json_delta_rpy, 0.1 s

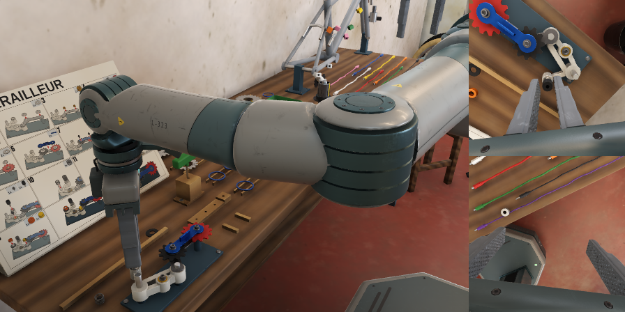R 327 -500 1009, 0 0 -100, -56 -83 0, 128. L 457 694 847, 0 0 -100, -70 71 0, 22. Base. Camera 3 1075 1323, 49 -74 -46, -83 -56 0

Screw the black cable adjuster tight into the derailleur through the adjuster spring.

{"left": {"rotation": {"roll": 0.1, "pitch": -0.2, "yaw": 11.9}}}
